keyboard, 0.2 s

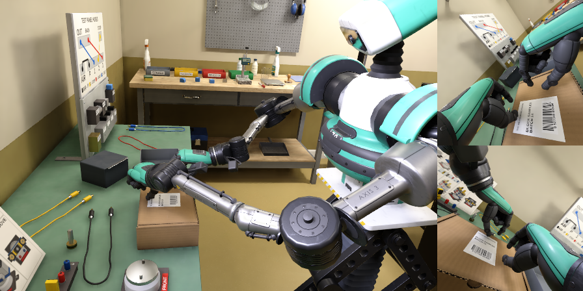R -110 469 836, -57 82 -8, -82 -57 -5, 7, tips 15 31 125, 16 62 126, 6 44 74, -10 40 66, -21 39 60. L -175 477 784, -23 92 33, 53 40 -75, 9, tips 15 -30 124, 15 -64 125, 6 -44 75, -10 -40 66, -21 -39 60. Base. Camera 570, 2 38 92, 100 -6 0

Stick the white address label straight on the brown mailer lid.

R> a4 f1 w6 i1 q3 l3 x1 L> z5
